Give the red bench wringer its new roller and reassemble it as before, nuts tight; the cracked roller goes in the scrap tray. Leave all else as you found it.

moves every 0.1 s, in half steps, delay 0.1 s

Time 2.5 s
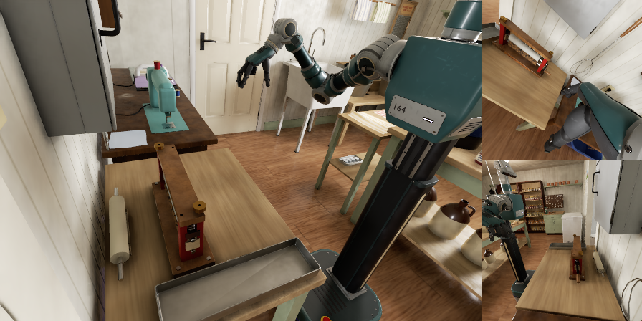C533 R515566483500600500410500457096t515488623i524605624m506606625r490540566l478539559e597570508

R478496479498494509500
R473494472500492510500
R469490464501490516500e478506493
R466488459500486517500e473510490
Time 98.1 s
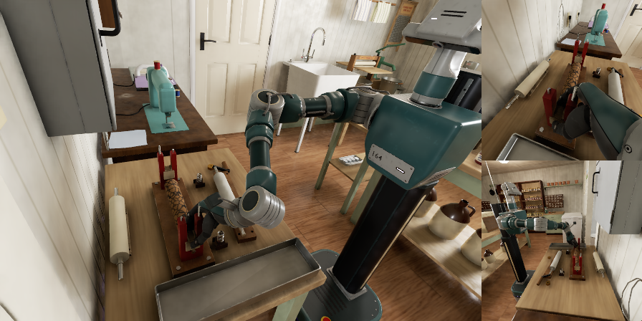C533 R477625349451585479458498591031t515524624i523570625m506570625r490540565l479540559e521564413

Rm499486495r500500497l501500498
Ri498486497m499486495r500500497l501501498
Rt503526492l501501498
R503494500r500500497l500500498
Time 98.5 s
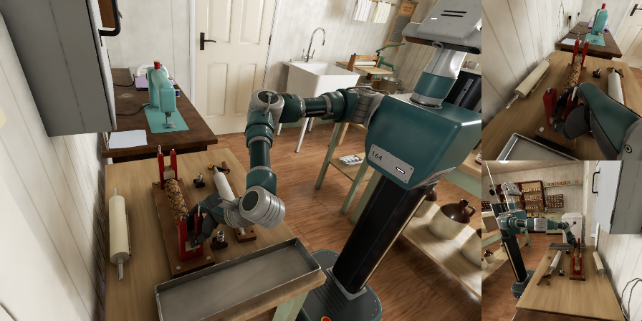C533 R477625349451585479458498591029t515525624i524570625m506570625r490540562l479540556e521564413

R503478500l500500498
R501456498i499486496r500501497l500500498
R501434498
R503420500r500501498l500501498
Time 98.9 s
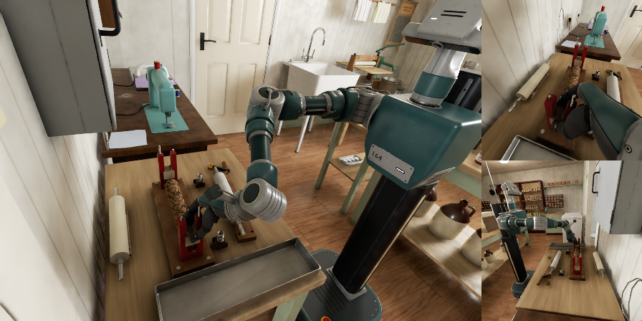C533 R477619349451585479458498591029t515525624i524569625m506569625r490541558l479540553e521561414

R503412500
R503412500e505446504
R503418500r500501499e510432500
R504424501e514428498
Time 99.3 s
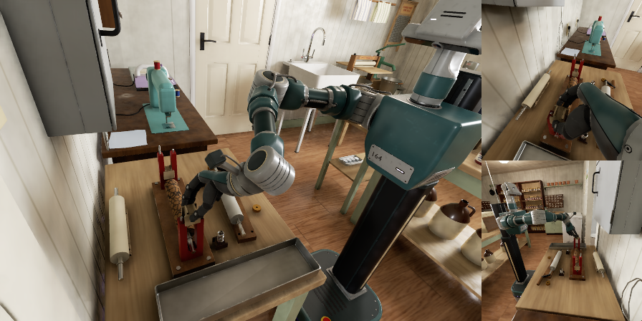C533 R477600349451585479459499591029t515525624i524569625m506569625r490541557l478541551e521550415

R508440503e512446501
R518462509e510458507
R542484521e511454516
R565500534e513448520
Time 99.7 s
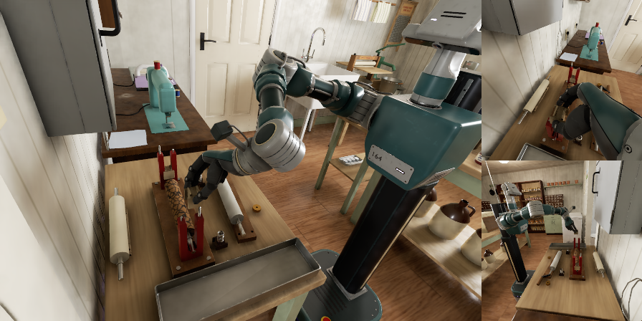C533 R479589350451585479459499591029t515525624i524569625m506569625r490542556l478541551e524537416

R580520543e513452522
R585538546e507472520
R584550545
R580554543e498500506
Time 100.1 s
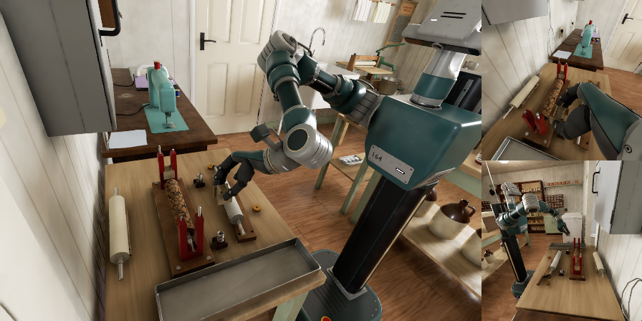C533 R496595359451584478458499591029t515525624i524569625m506569625r490542556l478541551e526528421

R571554536e503494492
R564552531e501502488
R563558532
R564566535
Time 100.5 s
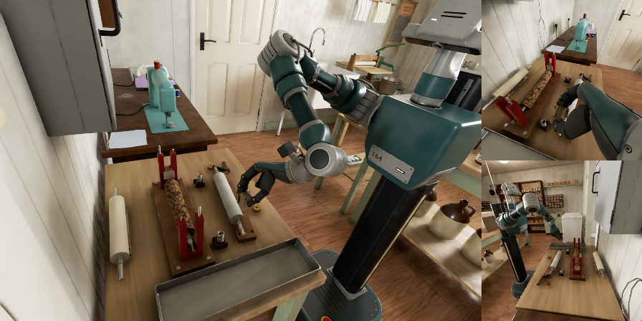C533 R511607367450584478458499591029t515525624i524569625m506569625r490542556l478541551e526527421

R565572536
R566578535
R562584531e486574472
R555584526
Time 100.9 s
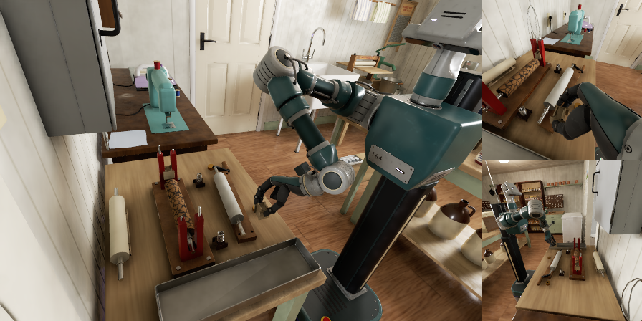C533 R525623375450584478458499591029t515525624i524569625m506569625r490542556l478541551e524537416

R537576518
R521564508
R509544504
R504526501
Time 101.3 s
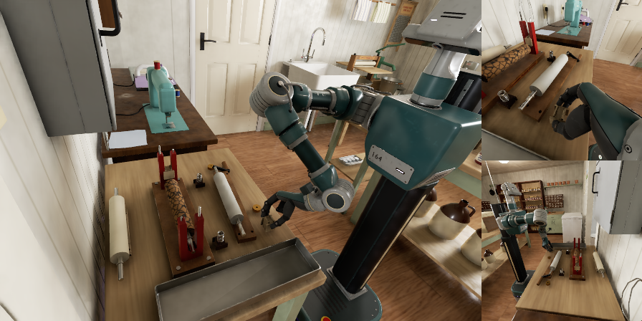C533 R531639378450584478458498591029t515525624i524569625m506569625r490542556l478541551e523551410

R503510500
hold
hold
R501500498t501514496i499493498m500493498
Rt501500500i500499500m500499500
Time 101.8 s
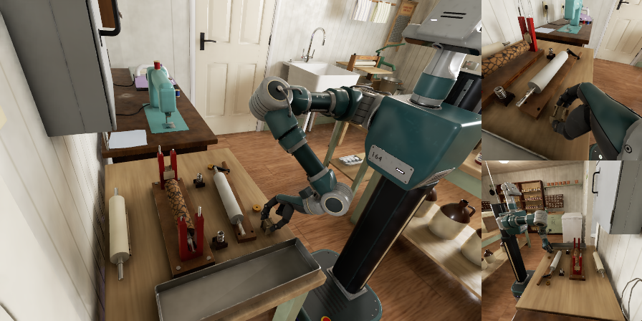C533 R531641378451584478458499591029t515525624i524569625m506569625r490542556l478541551e523554409

Rt500499500i500501500m500501500
Rt500499500i500502500m500502500
Rt500499500i500502500m500502500
Rt500498500i500503500m500503500
R503498500t500497500i500503500m500503500
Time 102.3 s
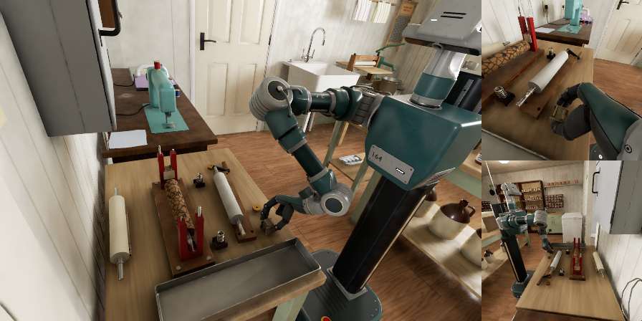C533 R531641378451584478458499591034t516522624i524572625m506572625r490542556l478541551e523554409

R504492501i500502500m500501500r500499502l500499501
R514478505m500501500r500499504l500499503
R520466510t500499500
R517464510r500499506l501499505
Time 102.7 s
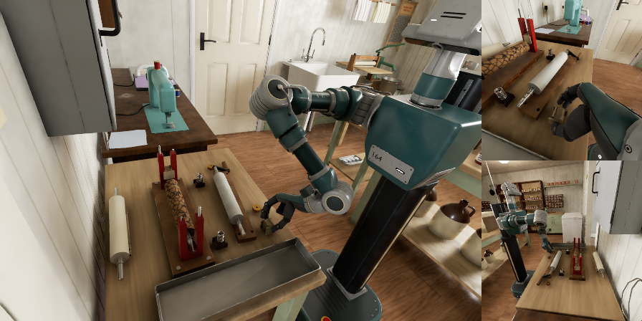C533 R532640379451584478458499591039t515520624i524574625m506574625r490541557l478541552e523553409

R508466513
R485462524r500500504l500500503
R458456536r500500502l500500502
R436458545r500500502
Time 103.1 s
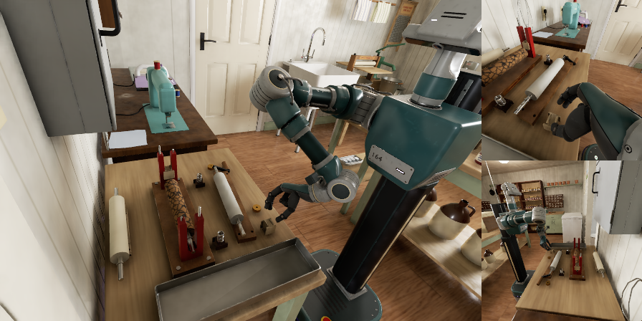C533 R533631382451584478458499591040t515519624i524574625m506575625r490540564l479540557e522547414

R423460550
R416464549l500500501
R415466546e512460601
R414468545e516470599
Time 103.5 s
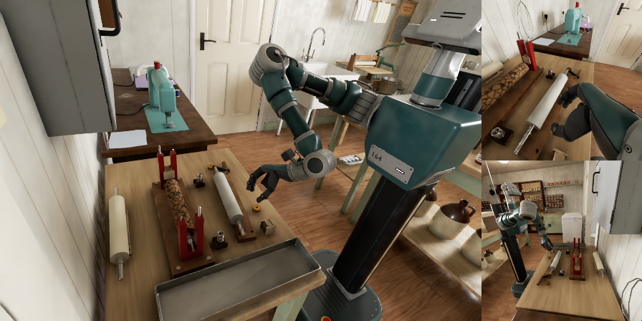C533 R519624392451585478458499591040t515519624i524574625m506575625r490540566l479540559e521536436

R412470544e514504605
R412474544e513532610
R411476546e516540599
R409476544e519536582
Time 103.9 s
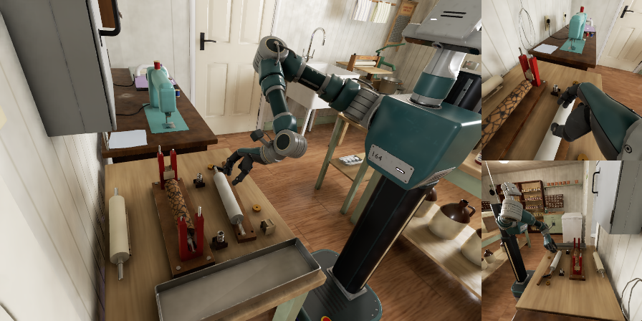C533 R497617404452585479458499591040t515519624i524574625m506575625r490540566l478540559e524536459

R409478542e518536569
R407482540e516530549
R407486540
R411492536
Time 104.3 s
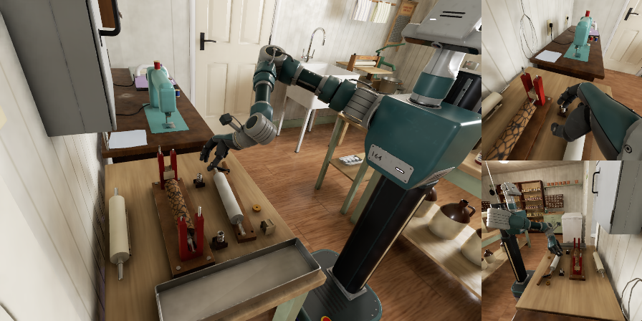C533 R476612414452585479459499591040t515519624i524574625m506575625r490540566l478540559e528543474

R416496529e502520511
R436506519e496526502
R460512507
R483508500
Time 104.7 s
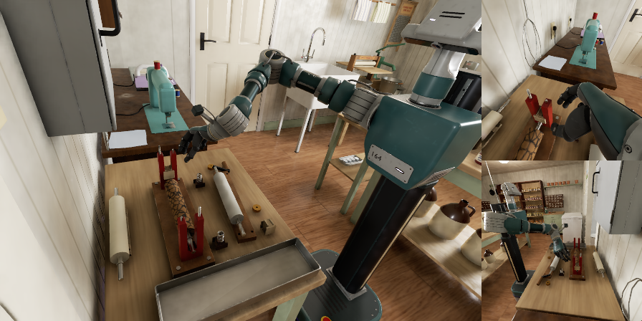C533 R458612422452586480459499591040t515519624i524574625m506575625r490540566l478540559e529546477

hold
R504500498
hold
hold
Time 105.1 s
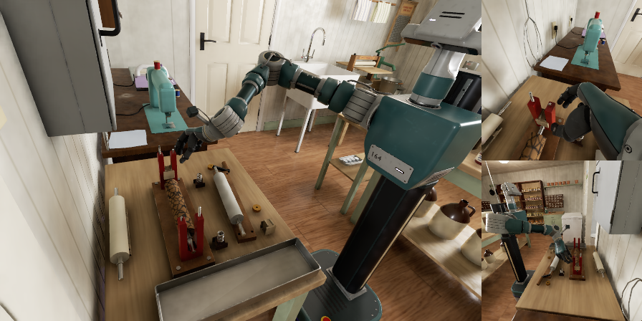C533 R456614422452585479459499591040t515519624i524574625m506575625r490540566l478540559e528547476

hold
hold
R486514492
R470532483
R464544481
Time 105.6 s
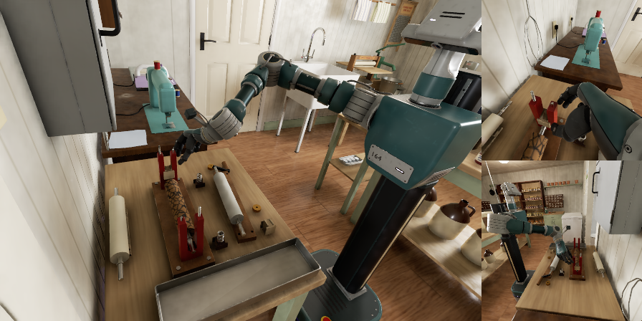C533 R453616421452585479459499591040t515519624i524574625m506575625r490540566l478540559e528548475

R468546483
R478538489
R490524493t500502500i500497500m500497500
R498510496500500500500t500505500i500495500m500495500
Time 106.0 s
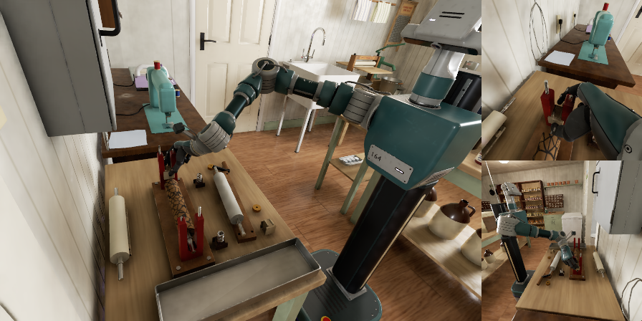C533 R447625418452585479458498591040t515519624i524574625m506574625r490540566l478540559e524552467

R501502498i500495500m500495500
Rt500504500i499500500m500498500
Rt500499500i500499500
Rt500509498i499494499m500495498r500500499l501500499
Rt501520495i499488498m500490497r500500497l501500497
Rt502527491i499485496m500486495
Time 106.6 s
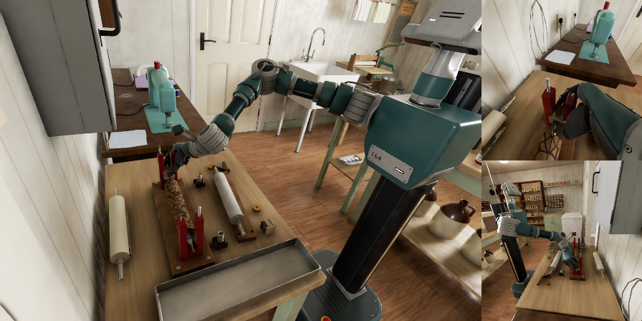C533 R446626418452585480458498591031t515524624i523570625m506570625r490540565l479540559e523553466

Rr500500497l500500497
Rt502527491i498485496m499486495r500500497
Rl500500498
R502494497r500500497l501501498
